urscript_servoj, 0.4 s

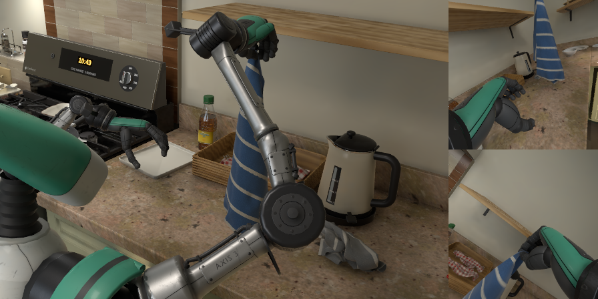R joints 132 39 -66 92 -122 80 -135, 571 -137 1399, 66 5 -75, 75 6 66, 0, tips 12 49 121, 18 55 126, 3 53 125, -12 48 122, -28 50 109. L joints 64 46 -23 100 96 -73 1, 543 134 1091, -2 -54 -84, -71 61 -37, 60, tips 15 -9 124, 21 -84 125, 4 -84 125, -13 -84 122, -27 -87 109. Torso joints 201. Base. Camera -308 -611 1638, 78 47 -42, 54 -84 4
servoj([2.3054, 0.6875, -1.1502, 1.5983, -2.1265, 1.3953, -2.3493]) # right
rq_move(255) # right
set_thumb([0.012, 0.049, 0.121]) # right
set_index([0.018, 0.055, 0.126]) # right
set_middle([0.003, 0.053, 0.125]) # right
set_ring([-0.012, 0.048, 0.122]) # right
set_little([-0.028, 0.050, 0.109]) # right
servoj([1.1145, 0.7994, -0.4059, 1.7521, 1.6771, -1.2677, 0.0186]) # left
rq_move(96) # left
set_thumb([0.015, -0.009, 0.124]) # left
set_index([0.021, -0.084, 0.125]) # left
set_middle([0.004, -0.084, 0.125]) # left
set_ring([-0.013, -0.084, 0.122]) # left
set_little([-0.027, -0.087, 0.109]) # left
set_torso([0.201])
set_base([0.000, 0.000, 0.0000])

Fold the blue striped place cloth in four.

servoj([2.3054, 0.6881, -1.1498, 1.5984, -2.1253, 1.3946, -2.3501]) # right
set_thumb([0.018, 0.069, 0.110]) # right
set_index([0.020, 0.037, 0.118]) # right
set_middle([0.004, 0.045, 0.121]) # right
set_little([-0.027, 0.050, 0.109]) # right
set_thumb([0.015, -0.010, 0.124]) # left
